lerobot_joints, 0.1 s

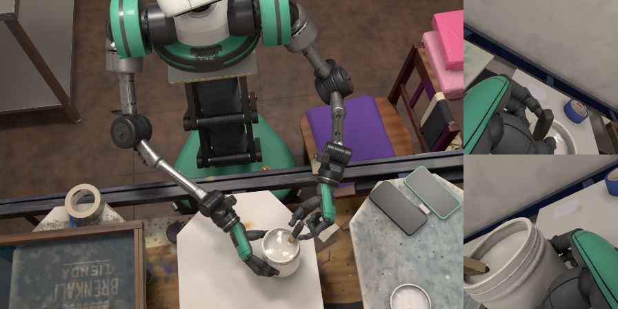R joints 55 10 -62 65 -151 19 -83, 645 135 82, 18 91 -38, 98 -20 0, 96, tips 14 -11 123, 21 105 125, 4 101 126, -13 100 122, -28 98 106. L joints 28 31 -7 100 52 -49 62, 625 197 200, 40 -83 -38, -90 -43 0, 15, tips 15 -26 124, 15 -68 125, 7 -44 68, -10 -41 59, -22 -41 54. Torso joints 328. Camera 1086 117 1657, -43 -5 -90, 8 99 -9
{"right_j1.pos": 54.8, "right_j2.pos": 10.1, "right_j3.pos": -62.1, "right_j4.pos": 65.4, "right_j5.pos": -150.7, "right_j6.pos": 18.5, "right_j7.pos": -83.4, "right_grip.pos": 100, "right_thumb_x.pos": 14.3, "right_thumb_y.pos": -10.7, "right_thumb_z.pos": 123.4, "right_index_x.pos": 20.9, "right_index_y.pos": 104.7, "right_index_z.pos": 124.5, "right_middle_x.pos": 3.7, "right_middle_y.pos": 100.9, "right_middle_z.pos": 125.6, "right_ring_x.pos": -12.8, "right_ring_y.pos": 99.7, "right_ring_z.pos": 122.0, "right_little_x.pos": -28.0, "right_little_y.pos": 97.9, "right_little_z.pos": 105.7, "left_j1.pos": 28.2, "left_j2.pos": 30.9, "left_j3.pos": -6.9, "left_j4.pos": 100.2, "left_j5.pos": 52.0, "left_j6.pos": -49.0, "left_j7.pos": 62.0, "left_grip.pos": 16, "left_thumb_x.pos": 14.6, "left_thumb_y.pos": -25.6, "left_thumb_z.pos": 123.8, "left_index_x.pos": 15.3, "left_index_y.pos": -68.1, "left_index_z.pos": 124.9, "left_middle_x.pos": 6.9, "left_middle_y.pos": -43.7, "left_middle_z.pos": 68.1, "left_ring_x.pos": -9.7, "left_ring_y.pos": -41.2, "left_ring_z.pos": 59.4, "left_little_x.pos": -22.0, "left_little_y.pos": -40.5, "left_little_z.pos": 53.6, "t1.pos": 328.4}

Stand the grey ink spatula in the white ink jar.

{"right_j1.pos": 55.1, "right_j2.pos": 9.8, "right_j3.pos": -62.2, "right_j4.pos": 64.9, "right_j5.pos": -150.5, "right_j6.pos": 18.6, "right_j7.pos": -83.5, "right_grip.pos": 87, "right_thumb_x.pos": 15.3, "right_thumb_y.pos": 6.8, "right_thumb_z.pos": 126.9, "right_index_x.pos": 20.7, "right_index_y.pos": 96.5, "right_index_z.pos": 127.3, "right_middle_x.pos": 3.7, "right_middle_y.pos": 95.0, "right_middle_z.pos": 125.8, "right_ring_x.pos": -12.8, "right_ring_y.pos": 98.4, "right_ring_z.pos": 122.2, "right_little_x.pos": -28.0, "right_little_y.pos": 97.8, "right_little_z.pos": 105.7, "left_j1.pos": 28.1, "left_j2.pos": 31.1, "left_j3.pos": -6.7, "left_j4.pos": 100.2, "left_j5.pos": 52.4, "left_j6.pos": -49.1, "left_j7.pos": 61.8, "left_grip.pos": 19, "left_thumb_x.pos": 15.6, "left_thumb_y.pos": -22.7, "left_thumb_z.pos": 124.3, "left_index_x.pos": 15.3, "left_index_y.pos": -71.0, "left_index_z.pos": 125.4, "left_middle_x.pos": 5.9, "left_middle_y.pos": -43.3, "left_middle_z.pos": 73.2, "left_ring_x.pos": -9.7, "left_ring_y.pos": -40.8, "left_ring_z.pos": 63.7, "left_little_x.pos": -20.9, "left_little_y.pos": -39.4, "left_little_z.pos": 56.4, "t1.pos": 328.4}
